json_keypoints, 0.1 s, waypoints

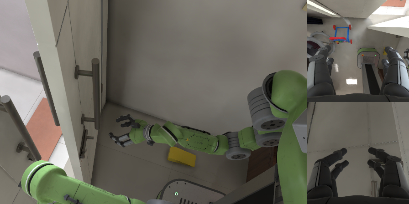R 533 -130 837, 79 -6 -61, 7 100 -1, 51, tips 18 -34 147, 18 34 147, -18 34 147, -18 -34 147. L 592 232 1012, 0 0 -100, 0 -100 0, 126, tips 18 74 147, 18 -74 147, -18 -74 147, -18 74 147. Camera 409 356 1939, 2 -52 -85, -95 -29 15
{"right": {"points": [438.4, -122.5, 910.4, 530.4, -165.8, 837.4, 535.5, -94.7, 836.5], "thumb": [18.4, -33.8, 146.8], "index": [18.4, 33.5, 146.9], "middle": [-18.4, 33.5, 146.9], "ring": [-18.4, -33.6, 146.9]}, "left": {"points": [592.1, 231.8, 1132.1, 591.9, 158.8, 1012.1, 591.9, 304.9, 1012.1], "thumb": [18.4, 74.0, 146.6], "index": [18.4, -74.1, 146.5], "middle": [-18.4, -74.1, 146.5], "ring": [-18.4, 74.1, 146.5]}}

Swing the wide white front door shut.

{"right": {"points": [458.8, -70.5, 846.2, 565.0, -115.4, 797.5, 570.9, -44.8, 797.0], "thumb": [18.4, -33.6, 146.8], "index": [18.4, 34.0, 147.1], "middle": [-18.4, 34.0, 147.1], "ring": [-18.4, -34.0, 147.1]}, "left": {"points": [591.7, 230.9, 1132.3, 591.6, 157.9, 1012.3, 591.6, 304.0, 1012.3]}}
